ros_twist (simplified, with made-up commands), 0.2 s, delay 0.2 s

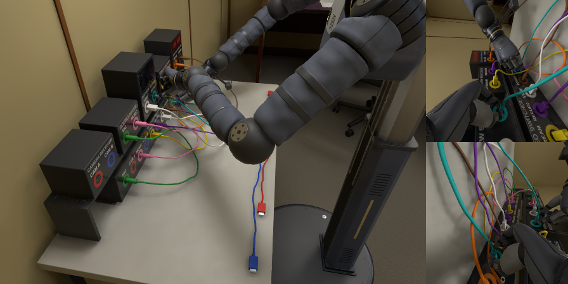R 596 -190 48, 77 0 -64, 0 100 0, 10, tips 15 29 124, 15 64 125, 6 44 74, -10 40 66, -21 39 61. L 608 -30 167, 77 -1 -64, -10 99 -13, 0, tips 14 -37 125, 17 -56 126, 7 -45 63, -10 -43 56, -22 -42 51. Base. Camera 266 829 673, 15 -78 -61, -98 -18 0

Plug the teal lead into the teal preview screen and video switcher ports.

right_twist: {linear: {x: 0.000, y: 0.000, z: 0.000}, angular: {x: 0.00, y: 0.00, z: 0.00}}
right_gripper: {position: 0.009}
right_thumb: {thumb_x: 0.001, thumb_y: 0.005, thumb_z: -0.001}
right_index: {index_x: 0.000, index_y: 0.000, index_z: 0.000}
right_middle: {middle_x: 0.000, middle_y: 0.000, middle_z: 0.000}
right_ring: {ring_x: 0.000, ring_y: 0.000, ring_z: 0.000}
right_little: {little_x: 0.000, little_y: 0.000, little_z: 0.000}
left_twist: {linear: {x: 0.002, y: -0.002, z: 0.005}, angular: {x: 0.39, y: 0.00, z: -0.02}}
left_gripper: {position: 0.000}
left_thumb: {thumb_x: 0.000, thumb_y: 0.000, thumb_z: 0.000}
left_index: {index_x: 0.000, index_y: 0.000, index_z: 0.000}
left_middle: {middle_x: 0.000, middle_y: 0.000, middle_z: 0.000}
left_ring: {ring_x: 0.000, ring_y: 0.000, ring_z: 0.000}
left_little: {little_x: 0.000, little_y: 0.000, little_z: 0.000}
cmd_vel: {linear: {x: 0.000, y: 0.000}, angular: {z: 0.00}}
